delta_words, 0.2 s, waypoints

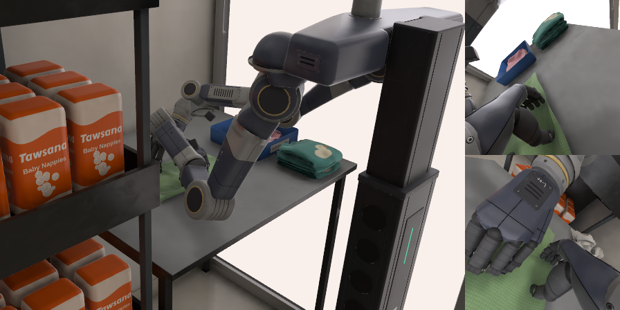R -157 744 1438, -2 100 -2, -68 -2 -73, 58, tips 15 10 124, 21 83 125, 4 83 125, -12 83 122, -28 86 109. L -73 745 1363, 1 100 2, -66 3 -75, 58, tips 15 -11 124, 21 -84 125, 4 -84 125, -13 -83 122, -28 -86 109. Base. Camera 1560, 2 44 90, 100 -6 0

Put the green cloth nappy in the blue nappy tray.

R right 1 down 4 tipaway 0 close 17t501516498i500492499m500496499r500494500l501494500 L down 5 tipright 1 close 18t501484498i499508499m500504500r500505500l500506500 B500500500
